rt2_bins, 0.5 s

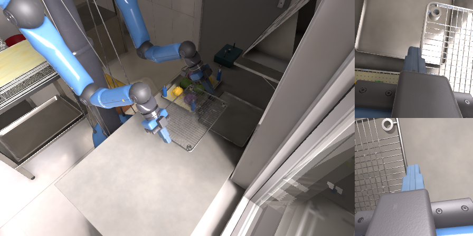R 615 -170 135, 50 -4 -87, -5 -100 2, 0. L 628 166 136, 64 -1 -77, -3 -100 -1, 0. Base. Camera 905 -503 848, -35 50 -79, 82 57 -1

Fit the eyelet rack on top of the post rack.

0 86 206 128 128 128 132 255 81 207 128 128 128 131 255 128 128 128
